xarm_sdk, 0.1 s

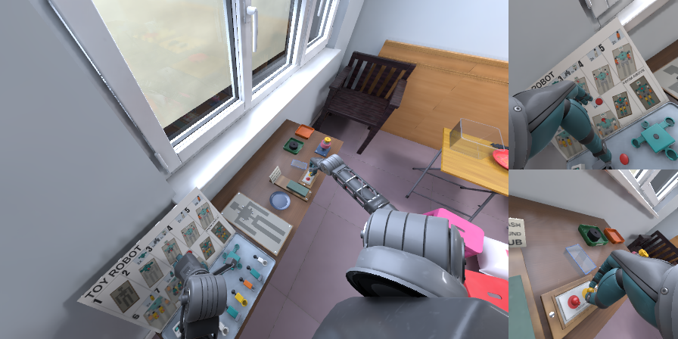R 255 -696 45, -1 1 -100, 58 -81 -1, 4, tips 15 33 124, 16 57 125, 7 45 64, -10 42 58. L 389 -17 179, 0 0 -100, -100 0 0, 96, tips 15 12 123, 21 -106 124, 4 -106 125, -13 -107 122. Base. Camera 202 -61 813, 34 -49 -80, -82 -57 0
right.set_servo_cartesian([255.3, -696.4, 44.6, -179.4, 0.3, 35.5])
right.set_gripper_position(31)
right.move_thumb(15.1, 32.6, 123.8)
right.move_index(16.0, 57.3, 125.2)
right.move_middle(6.8, 45.0, 64.2)
right.move_ring(-9.9, 42.1, 57.7)
left.set_servo_cartesian([388.9, -16.9, 179.1, 180.0, 0.0, -90.0])
left.set_gripper_position(850)
left.move_thumb(15.0, 12.0, 123.1)
left.move_index(21.1, -105.6, 124.2)
left.move_middle(4.0, -106.2, 125.3)
left.move_ring(-12.6, -106.9, 121.5)
base.move(0.0, 0.0, 0.0)

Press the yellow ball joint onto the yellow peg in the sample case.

right.set_servo_cartesian([255.0, -695.9, 40.5, -179.4, 0.3, 35.6])
right.set_gripper_position(0)
right.move_thumb(15.7, 38.9, 121.8)
right.move_index(16.9, 51.1, 123.1)
right.move_middle(6.8, 45.0, 64.0)
right.move_ring(-9.9, 41.8, 58.0)
left.set_servo_cartesian([388.7, -16.9, 179.3, 179.9, 0.0, -90.0])
